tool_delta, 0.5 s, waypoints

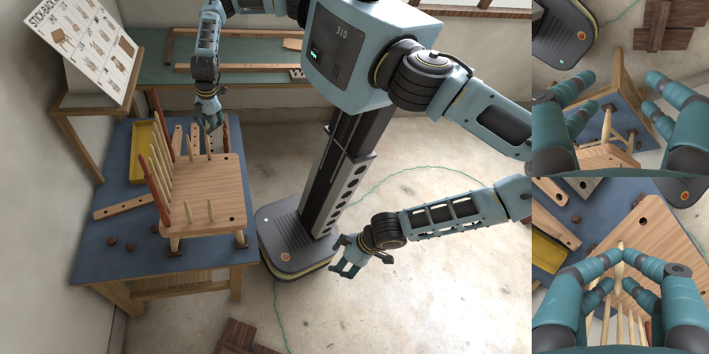R -143 627 724, 0 100 0, 82 0 -57, 0, tips 19 -5 130, 19 9 130, -19 8 131, -19 -14 131. L 280 731 300, -20 98 7, -33 0 -94, 50, tips 19 33 131, 19 -33 131, -19 -33 131, -19 33 131. Base. Camera 1595, 7 77 63, 100 -9 0

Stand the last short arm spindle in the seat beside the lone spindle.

R500499506500500500501t500502500i500497499m500494497r500507498 L500500500500500500499t500500500i500500500m500500500r500500500 B500500500
